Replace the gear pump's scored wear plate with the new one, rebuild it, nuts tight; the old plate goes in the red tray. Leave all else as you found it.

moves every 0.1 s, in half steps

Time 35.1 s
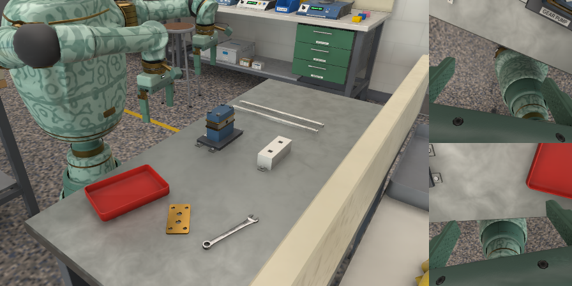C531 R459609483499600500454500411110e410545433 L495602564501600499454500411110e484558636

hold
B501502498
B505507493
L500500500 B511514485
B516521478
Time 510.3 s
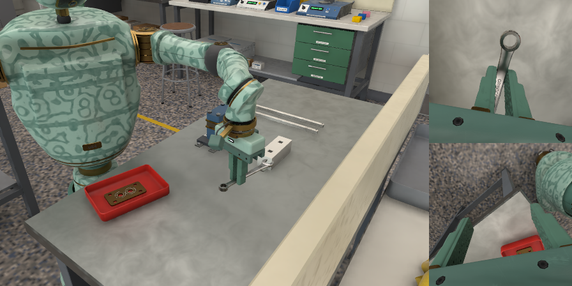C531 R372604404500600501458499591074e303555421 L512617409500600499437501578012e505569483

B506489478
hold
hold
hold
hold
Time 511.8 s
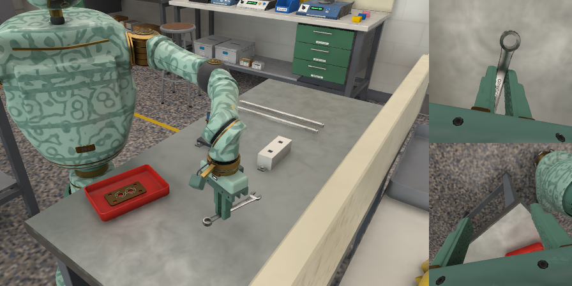C531 R365604402499600501462499592074e297555422 L506636402500600499440501580012e501579475

L500574500
L501552502
L501526502
hold
hold
hold
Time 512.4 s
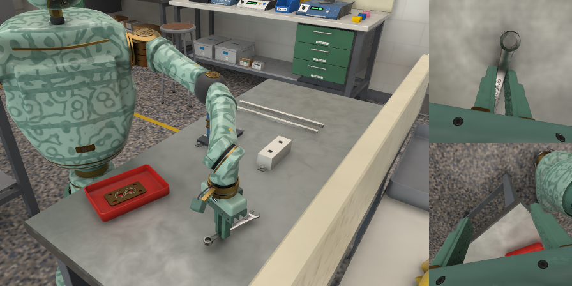C531 R365604402500600501462499592074e297555422 L506649402500600498440501580012e499586475

hold
L500504500
L500510500
L498514501
L498512501
L501506502
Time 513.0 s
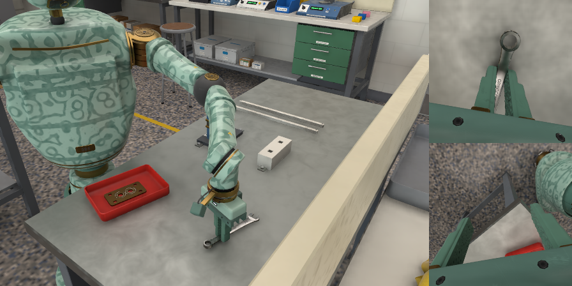C531 R365604402499600501462499592074e297555422 L506652402500600498440501580012e498587474

L501500502
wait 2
L500500500
hold
L498500501
hold
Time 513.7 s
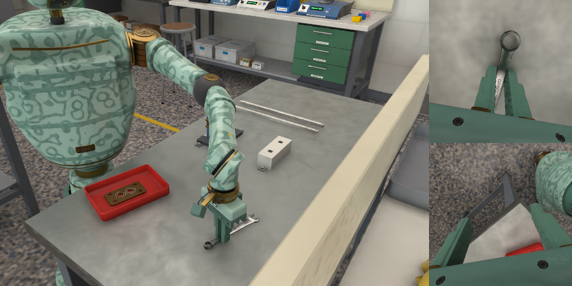C531 R365604402500600501462499592074e297555422 L506652402500600498440502580012e498588474

hold
L501500502502500499522
hold
L500500500500500500500
hold
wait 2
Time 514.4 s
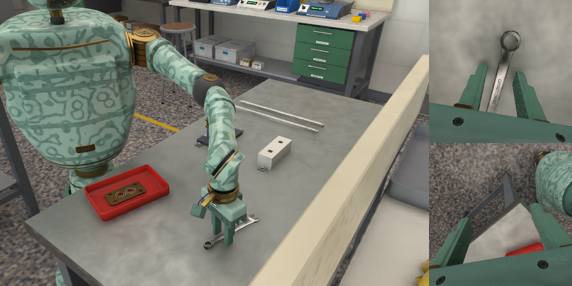C531 R365604402499600501462499592074e297555422 L506652402500600499440501580034e498588474

L499482503
L499460503
L502436504e515462508
L502422508500500500536
L506416520
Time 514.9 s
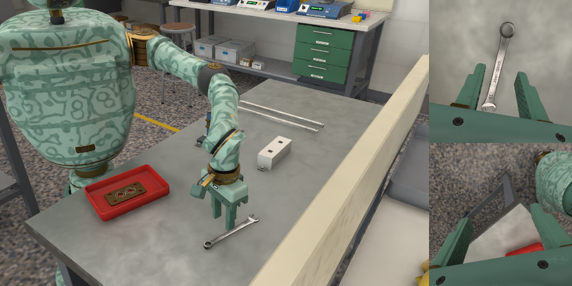C531 R365604402500600501462499592074e297555422 L506638403501600498440502580054e501581476

L511416533
L513418543
L515420546
L515424546
L514430544
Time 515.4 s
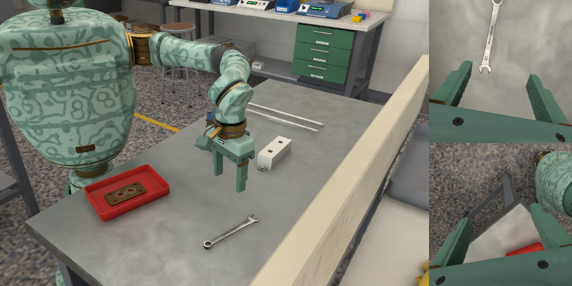C531 R365604402500600501462499592074e297555422 L510617415501600498440502580070e511570487

L511444535
L509460525
L503480514
hold
hold
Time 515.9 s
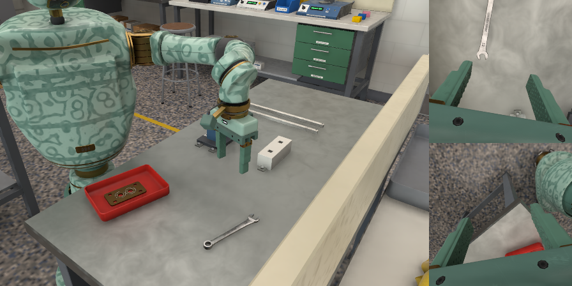C531 R365604402499600501462499592074e297555422 L511610419500600499440501580070e513566492

hold
hold
hold
hold
hold
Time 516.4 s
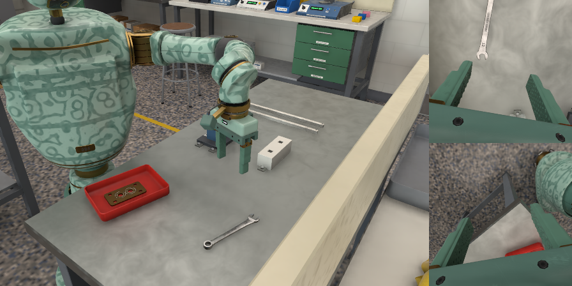C531 R365604402499600501462499592074e297555422 L511610419500600499440501580070e513566492

hold
hold
hold
hold
hold
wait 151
done
